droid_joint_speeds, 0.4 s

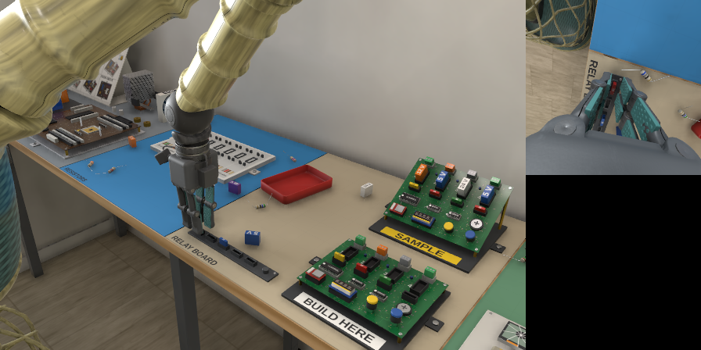R joints 131 31 32 138 -88 -43 -7, 484 -139 38, 0 0 -100, 99 11 0, 18. Torso joints 614. Base. Camera 55 -838 556, 58 67 -46, 76 -65 0

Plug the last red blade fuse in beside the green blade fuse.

[-0.01, 0.00, -0.01, 0.00, -0.02, 0.01, 0.01, 0.84, 0.000, 0.000, 0.000, 0.000]
